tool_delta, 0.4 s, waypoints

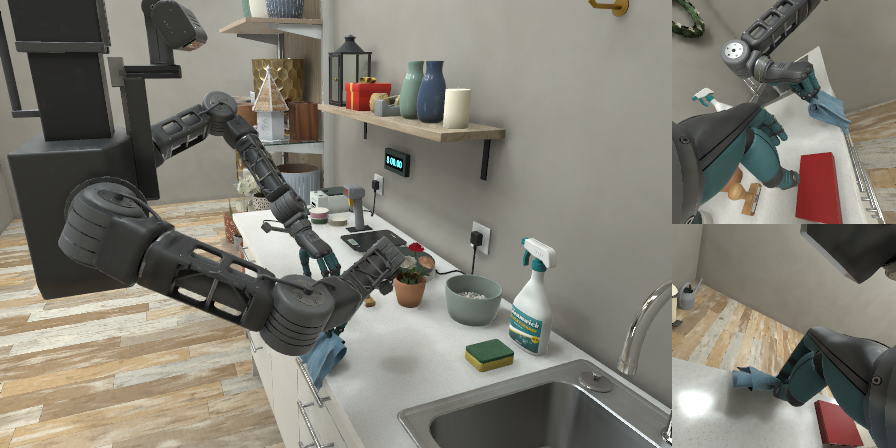R -20 590 932, -13 99 -1, -99 -13 -6, 1, tips 14 28 124, 18 43 123, 6 45 63, -10 43 55. L -48 548 1113, 13 98 -13, -69 18 70, 52, tips 15 -13 124, 21 -81 125, 4 -81 126, -13 -81 121. Base. Camera 1571, 0 33 94, 100 0 0

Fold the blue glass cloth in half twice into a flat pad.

R505462501486495522499t503517495i502488494m500500501r500499501 L500500500500500499499t500500500i500499500m500500500r500501500 B500501500
